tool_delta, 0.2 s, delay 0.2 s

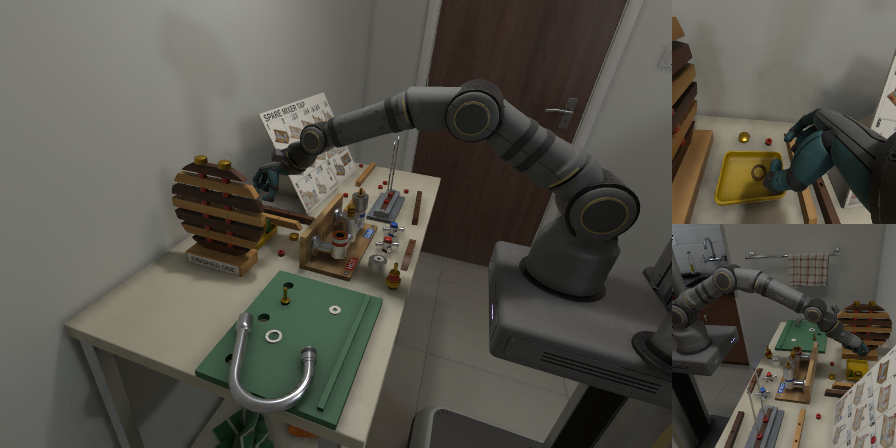R -159 386 797, -34 91 -25, -60 -1 80, 18, tips 14 18 91, 14 61 92, 5 37 62. Base. Camera 493, 3 49 87, 100 -6 0

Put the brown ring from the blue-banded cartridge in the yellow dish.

R443453423497488509501t500500500i500500500m500500500 B500500500
